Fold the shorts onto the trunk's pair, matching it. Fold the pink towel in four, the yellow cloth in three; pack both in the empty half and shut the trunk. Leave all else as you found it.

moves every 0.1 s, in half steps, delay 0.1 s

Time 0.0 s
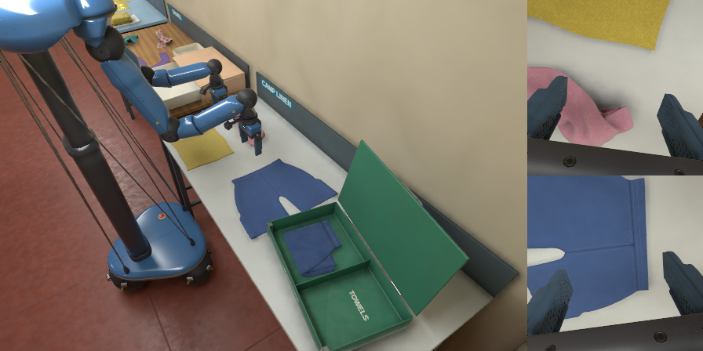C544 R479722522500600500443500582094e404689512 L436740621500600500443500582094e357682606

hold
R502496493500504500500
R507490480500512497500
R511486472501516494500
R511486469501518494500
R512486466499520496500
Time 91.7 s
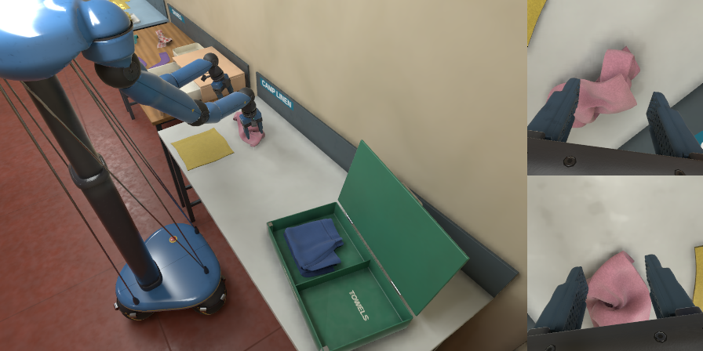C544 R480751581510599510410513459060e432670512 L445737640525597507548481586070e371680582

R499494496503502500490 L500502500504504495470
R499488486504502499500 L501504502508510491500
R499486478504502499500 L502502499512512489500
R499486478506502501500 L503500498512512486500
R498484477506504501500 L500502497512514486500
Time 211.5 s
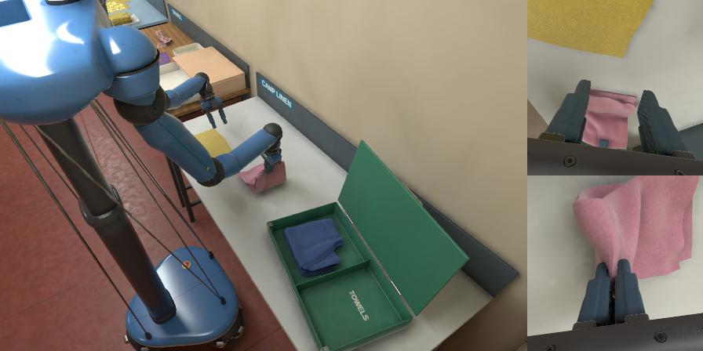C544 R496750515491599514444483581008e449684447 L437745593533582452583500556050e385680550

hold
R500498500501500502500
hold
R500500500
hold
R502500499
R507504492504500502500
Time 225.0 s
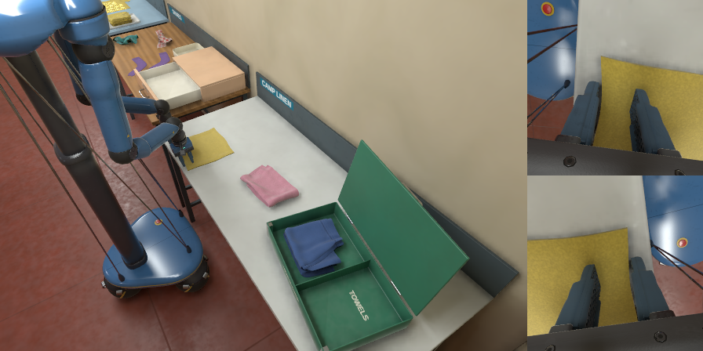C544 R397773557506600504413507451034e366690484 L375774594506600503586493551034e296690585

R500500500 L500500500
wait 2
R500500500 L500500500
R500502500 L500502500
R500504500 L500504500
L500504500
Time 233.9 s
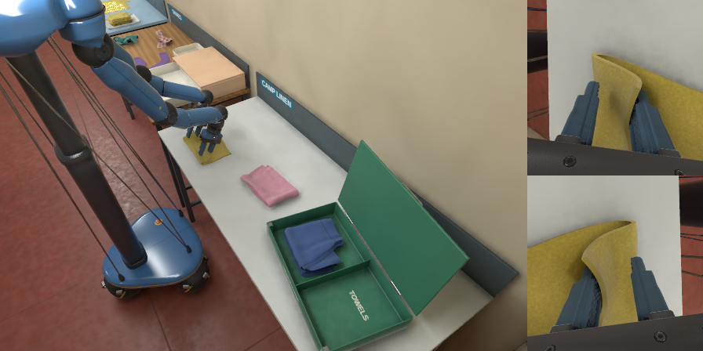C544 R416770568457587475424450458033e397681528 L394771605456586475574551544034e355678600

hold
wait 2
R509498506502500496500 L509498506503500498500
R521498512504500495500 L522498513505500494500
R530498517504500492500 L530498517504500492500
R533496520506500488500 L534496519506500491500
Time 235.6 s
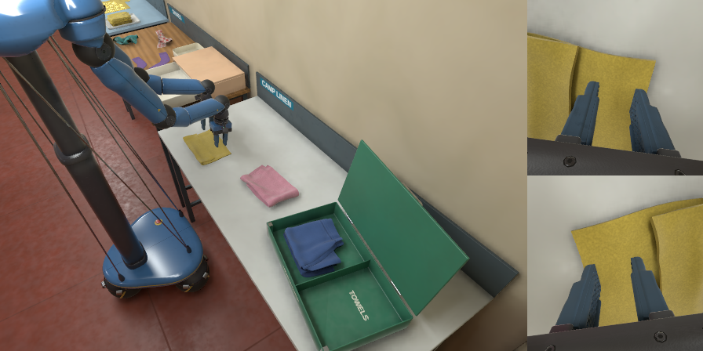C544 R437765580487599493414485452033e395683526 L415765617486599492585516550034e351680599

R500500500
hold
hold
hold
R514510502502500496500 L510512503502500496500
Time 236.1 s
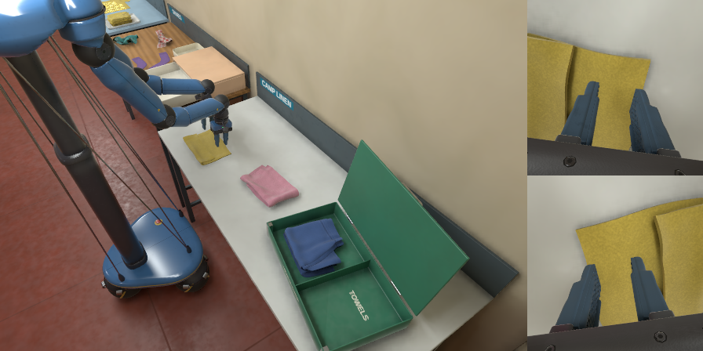C544 R437764580488599492414486452033e395683526 L416765617487599493585515550034e351680599

R525522504505500494500 L518522507504500492500
R524526505505500494500 L519526508504500492500
R517528502504500492500 L515528506504500492500
R508530501 L507530502
R503528500 L500528500
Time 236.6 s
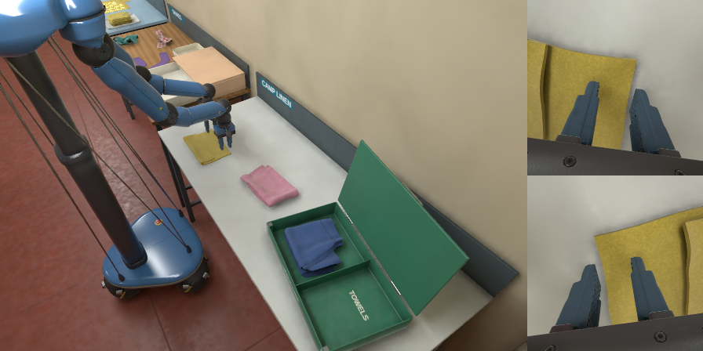C544 R442771581493600496413492451033e397681528 L419772619493600496586508551034e354678600

R500516500502500499500 L498516501
R499506498
L500500500
L499500498
R500500500
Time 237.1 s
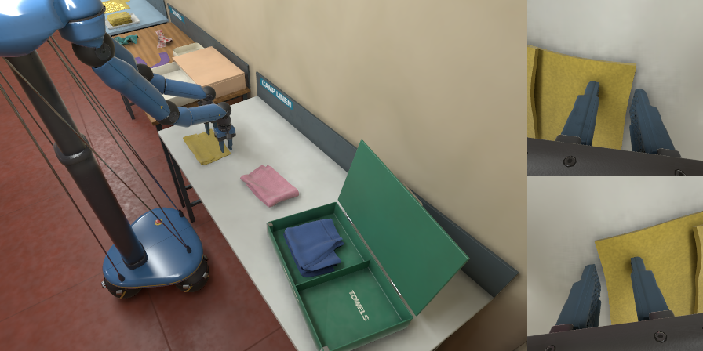C544 R442774581494600496413493451033e399680529 L419775619493600496586508551034e357677601

R500502500 L500502500
R500504500 L500504500
R500506500 L500504500
R500506500 L499506498
R500504500 L499506498
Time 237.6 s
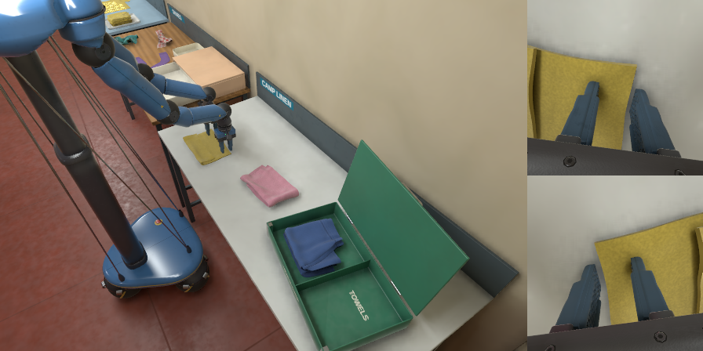C544 R442775581494600496413493451033e399680529 L419776619493600496586508551034e357676601

R500504500 L499506498
hold
R500504500
hold
hold
hold
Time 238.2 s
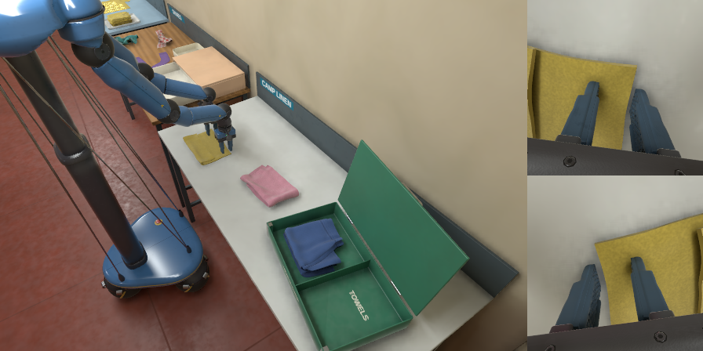C544 R442776581494600496413493451033e400679530 L419776619493600496586508551034e358676601

R499504498500500500486 L497504500500500500490
L497504500500500500490
L499504498500500500490
R500504500 L500504500500500500490
L500506500
hold
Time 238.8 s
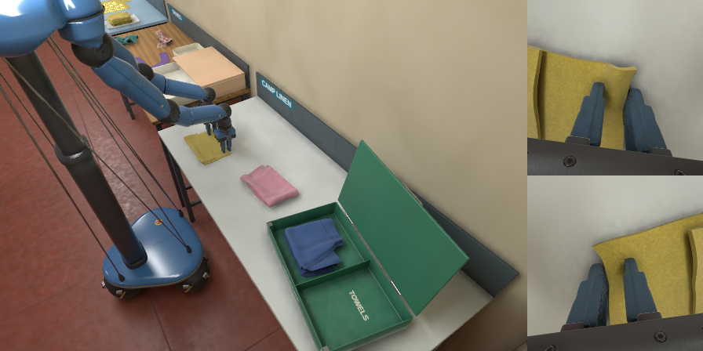C544 R442776581494600496413493451021e400680530 L419776619493600496586508551024e358676601

L500504500500500500495
hold
L500506500
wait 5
R500504500500500500490 L501504502500500500490
R500504500500500500490 L501506502500500500490
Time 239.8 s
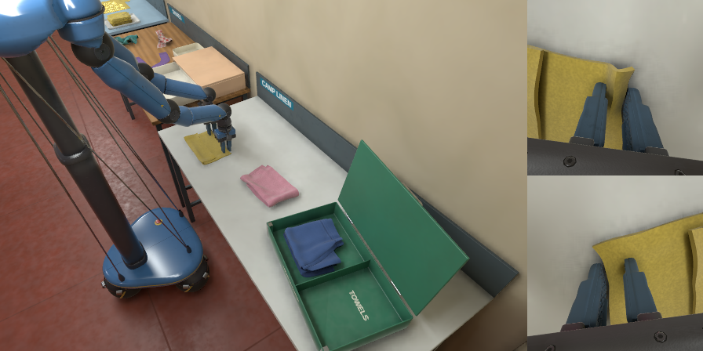C544 R442776581494600496413493451021e400680530 L419776619493600496586508551020e358676601

R500506500500500500490 L500506500502500499490
R499506498500500500492
R499506498500500500493 L498506501500500500495
L498506501500500500495
R498506497
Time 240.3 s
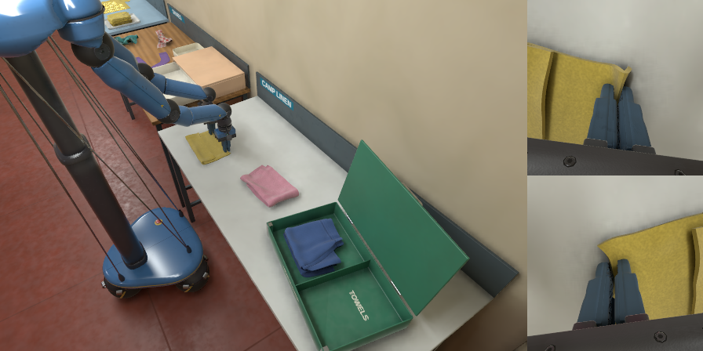C544 R442775581494600497413493451008e400679530 L419776619493600496586508551005e358676601

hold
L498508501
R498506497 L498508501500500500490
hold
hold
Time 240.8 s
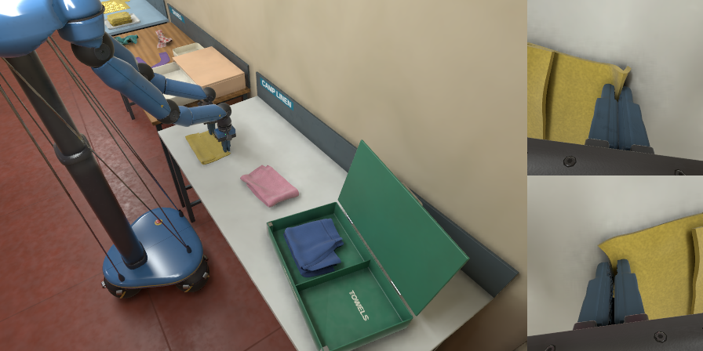C544 R442775581494600497413493451007e399680530 L419776619493600496586508551005e358676601

hold
L500506503
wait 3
R498504497
hold
R499506498
hold
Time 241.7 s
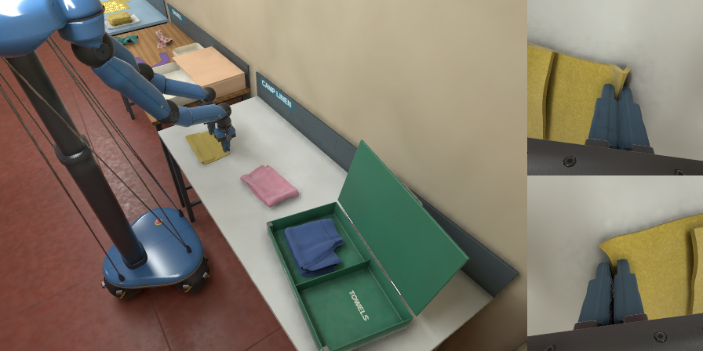C544 R442775581494600497413493451007e399680530 L419776619493600496586508551005e358676601

L500508500
hold
L498506501
hold
hold
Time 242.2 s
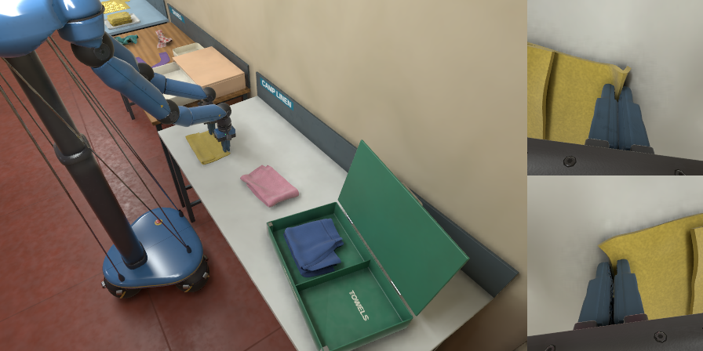C544 R442775581494600497413493451007e399680530 L419776619493600496586508551005e358676601

hold
R499504498
hold
hold
R500506497
hold
hold
hold
hold
R499504498
hold
hold
hold
R499506498
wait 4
R500504497
hold
R499506498
hold
hold
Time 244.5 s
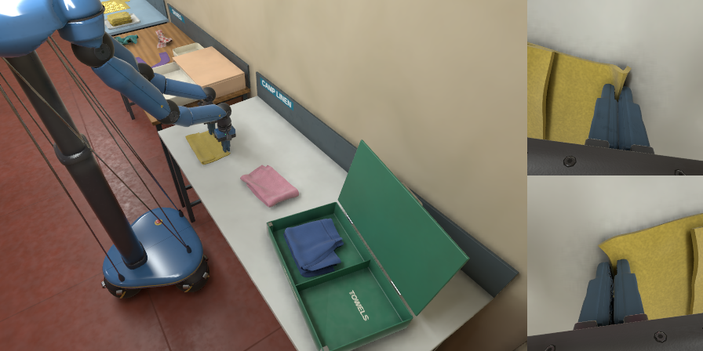C544 R442775581494600497413493451007e399680530 L419776619493600496586508551005e358676601

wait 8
R499504498
hold
hold
R500502497 L498502501
L498500501502500499500
R499500498 L500498500
L500496500
R499500498 L500496500
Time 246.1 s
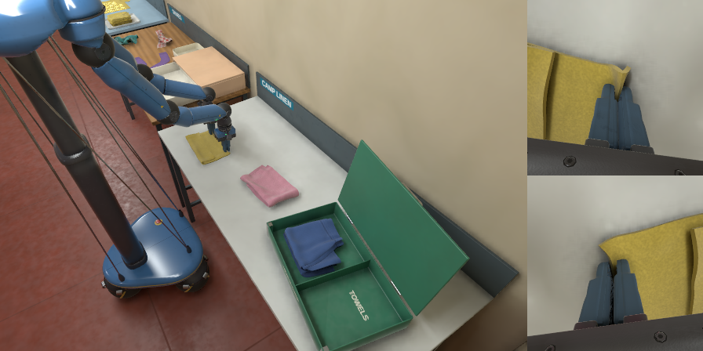C544 R442775581494600496413493451006e399680529 L419775619494600497586507551005e357677600

R499498498 L500496500
R499496498 L500494500
R502496499 L500494500
R502496499 L500496500
hold
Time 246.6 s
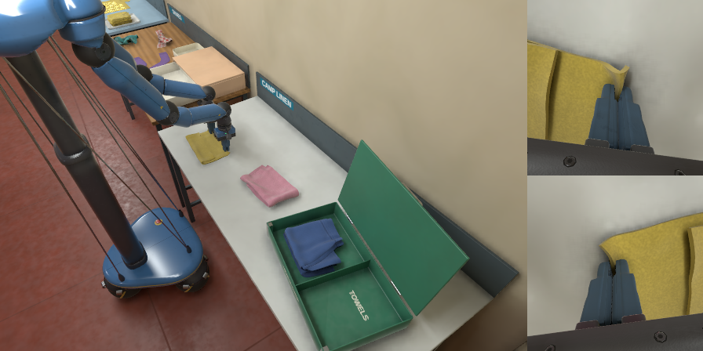C544 R442774581494600496413493451005e398681529 L419774619494600497586507551005e356677600

hold
R497492500502500499500 L497492500500500497500
R496482498502500496500 L497484500502500496500
R496478498502498496495 L496480498504500495500
R495478496502498496500 L495478496504500495500
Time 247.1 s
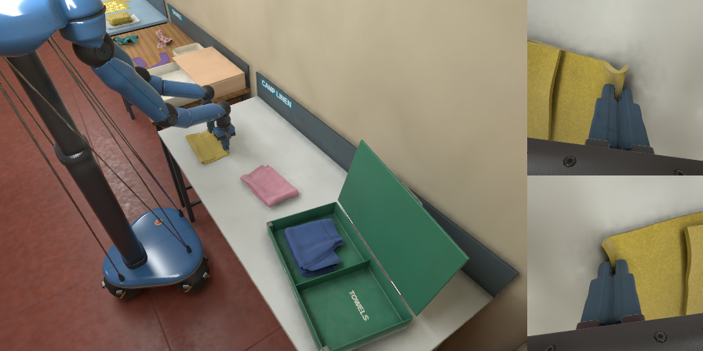C544 R442772581495600497413495451004e396682527 L419772619495600497586506551005e352679599

R495478496504500495500 L492480496504500495500
R492478496504500495500 L492480496504500495500
R491476494502500493500 L491478494504500492500
R488476494504500492500 L488476494506500491500
R484476492507500490500 L484476492508500487500
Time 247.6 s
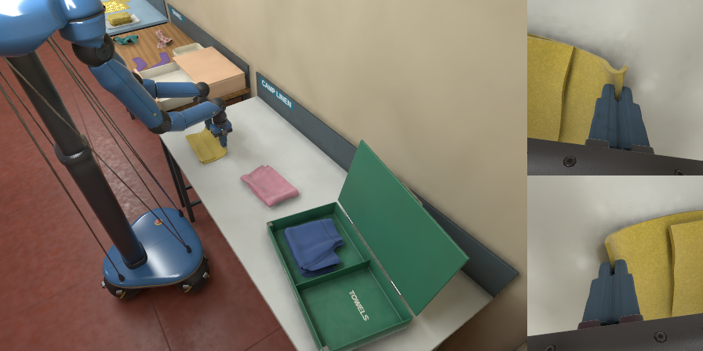C544 R440765580500600500413500451003e390686520 L417766618501600501586499551005e343684596

R480474487508500487500 L482474489508500487500
R476476485508500487500 L479478488508500487500
R474480485508500487500 L479484488509500486500
R474488485508500484500 L479492488510500483500
R474496485510500483500 L479498488510500483500
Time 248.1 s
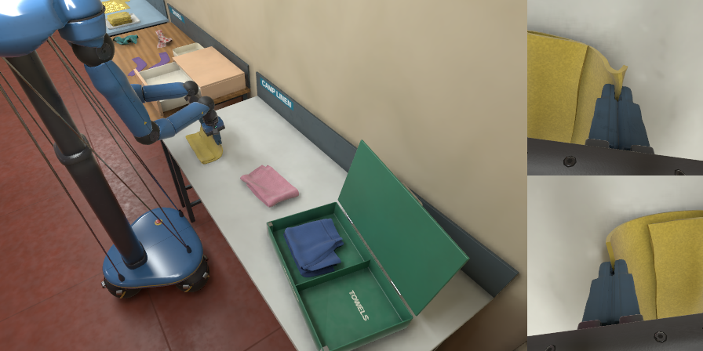C544 R433758576513599508414515451003e378690506 L411760615515598509585482550004e324690589

R472500486510500483500 L479502488510500483500
R472502486511500482500 L479504488510500483500
R474504485511500482500 L479506488511500484500
R475506484510500483500 L479506488509498486500
R478506487509500486500 L482506489508500484500
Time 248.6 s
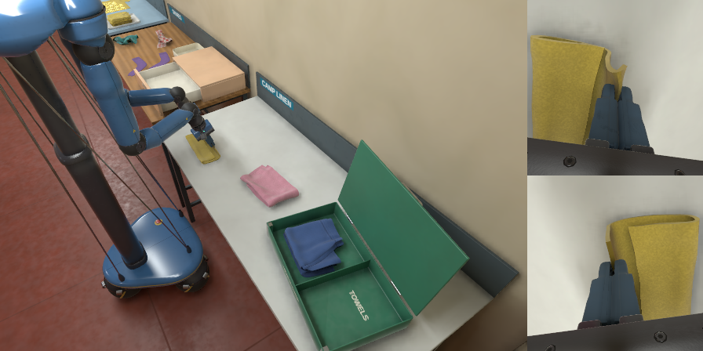C544 R427759573528595516418532453003e370691495 L406760612529594517581467548004e312691586

R479506488509500486500 L484506492508500484500
R480510490509500486500 L484508492508500487500
R483514490508500487500 L484510492508500487500
R483516490506500488500 L487512492508500487500
R486516491507500490500 L490512493507500490500
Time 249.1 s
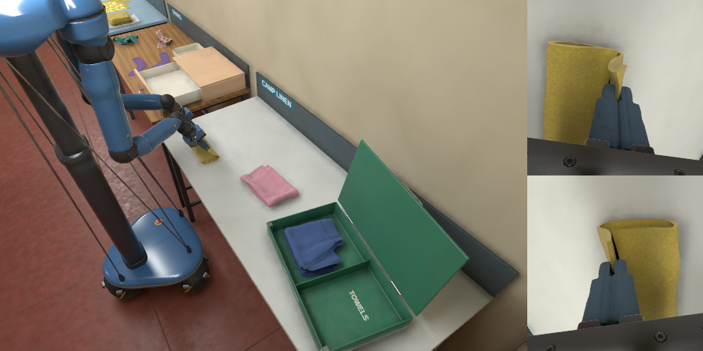C544 R421761569541588523423547457002e366690485 L401763609541588524576453545004e301690585

R487518492507500490500 L488514494506500491500
R487516492506500491500 L489514496506500491500
R488516491506500491500 L489512496506500491500
R491514494504500492500 L492510496506500491500
R493508498504500495500 L495506496
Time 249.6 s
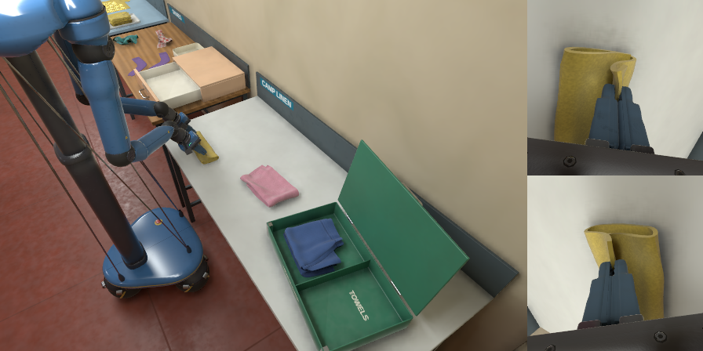C544 R417766567549582528428557460002e365689479 L398766607549583529571444542004e295689585

hold
L500500500
hold
hold
hold
R496502498 L498500501500500497500
